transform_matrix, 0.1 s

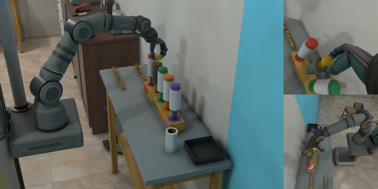R 593 228 252, 0 0 -100, 92 39 0, 34, tips 13 16 104, 17 62 105, 3 62 105. Base. Camera 87 -1337 979, 23 84 -50, 96 -27 -1
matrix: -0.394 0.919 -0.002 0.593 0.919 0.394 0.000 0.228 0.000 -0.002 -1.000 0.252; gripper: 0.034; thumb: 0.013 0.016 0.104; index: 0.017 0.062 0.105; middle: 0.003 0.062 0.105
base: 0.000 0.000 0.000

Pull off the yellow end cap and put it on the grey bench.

matrix: -0.394 0.919 -0.002 0.593 0.919 0.394 -0.001 0.228 0.000 -0.002 -1.000 0.252; gripper: 0.019; thumb: 0.015 0.050 0.092; index: 0.017 0.038 0.097; middle: 0.003 0.050 0.101
